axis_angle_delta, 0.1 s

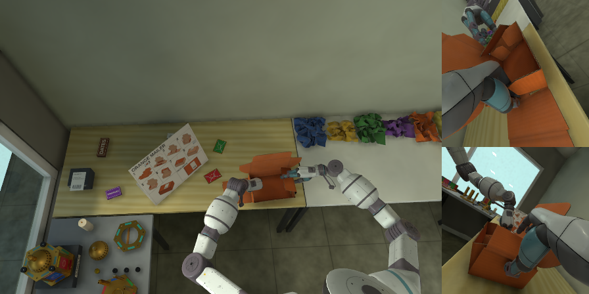R 729 -98 908, 12 63 -76, 16 75 65, 60, tips 21 2 151, 21 112 154, 9 54 93. L 761 111 825, 32 4 -95, -10 100 1, 0, tips 19 -47 152, 25 -63 155, 9 -56 78. Base. Camera 130 401 2578, 47 -8 -88, -20 -98 -1

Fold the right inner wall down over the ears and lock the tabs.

right position: 0.1 0.0 -0.3; rotation: 0.62 0.75 -0.22 0.3; gripper: 5.6; thumb: 0.1 0.2 0.2; index: 0.0 -0.7 0.0; middle: 0.0 0.0 0.0
left position: 0.0 0.1 -1.5; rotation: 0.21 0.94 -0.27 1.0; thumb: 0.6 -2.9 -1.2; index: 0.6 2.9 -1.4; middle: 0.0 0.1 0.0
base: 0.0 0.0 0.0
